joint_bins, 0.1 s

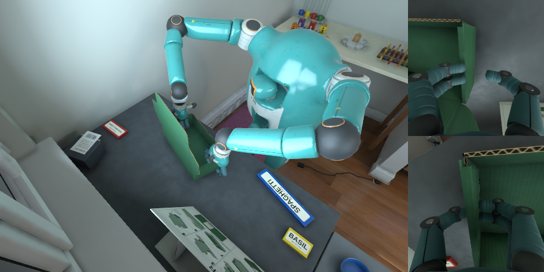R joints 94 63 -101 109 84 -67 -20, 427 -234 28, 0 -10 -99, 5 99 -10, 5, tips 0 -11 127, 12 11 128, -12 11 129. L joints 110 50 -110 104 105 -47 -27, 445 77 73, 0 -21 -98, 5 98 -21, 31, tips 0 24 129, 12 -24 131, -12 -24 131. Torso joints 469. Base. Camera 752 445 838, -36 -53 -77, -83 56 1

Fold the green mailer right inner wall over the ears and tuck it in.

128 128 128 127 128 128 128 0 128 128 128 128 128 128 128 128 128 128 128 128 128 128 128 128 66 128 128 128 128 128 128 128 128 128 128 128 128 128
